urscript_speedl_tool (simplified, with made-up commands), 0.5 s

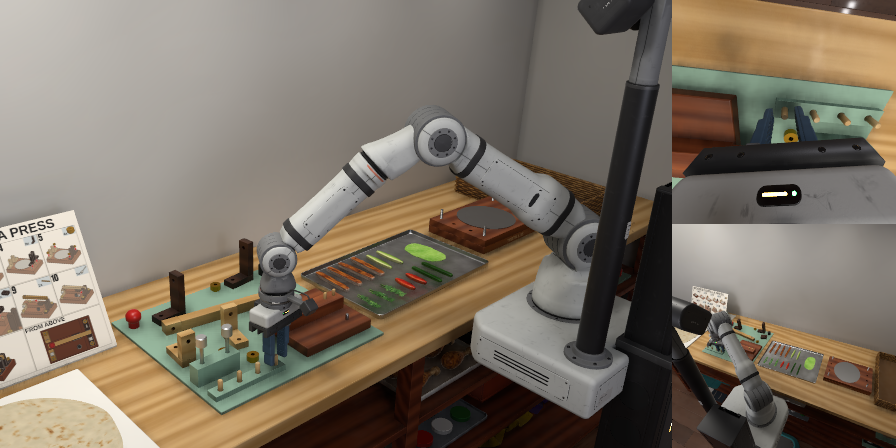R -89 847 1287, 0 100 0, -58 0 -82, 30. Base. Camera 890, 2 40 92, 100 -4 0

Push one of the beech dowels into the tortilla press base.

speedl(in_tool([0.000, 0.000, 0.001, 0.00, 0.00, 0.00]), a=5)
rq_move(255)
set_base([0.000, 0.000, 0.000])
